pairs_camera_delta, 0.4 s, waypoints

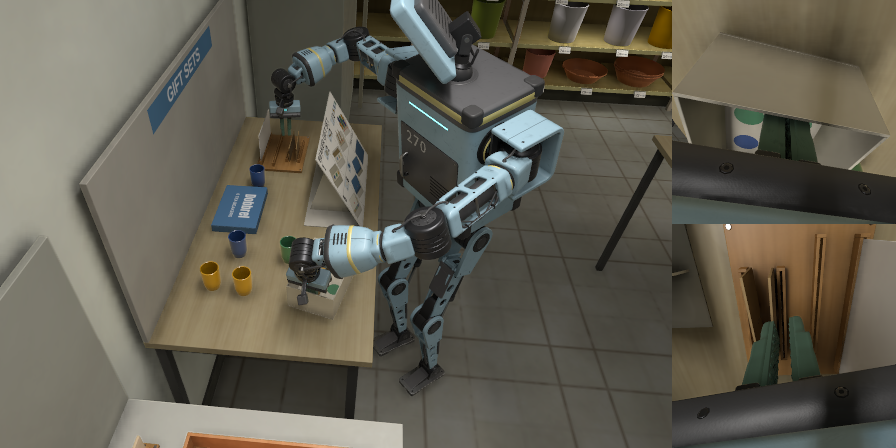R -190 -352 1927, -2 75 67, -99 6 -10, 12. L -65 194 1422, 7 56 83, -94 -24 24, 2. Base. Camera 1162, 2 -74 -67

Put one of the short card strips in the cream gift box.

R: position x=+5 y=-34 z=+36 rotation rx=+0.0 ry=+8.4 rz=+7.6 | L: position x=+0 y=+0 z=-1 grip=-2 | base forward=+0 left=+0 turn_left=+0.0
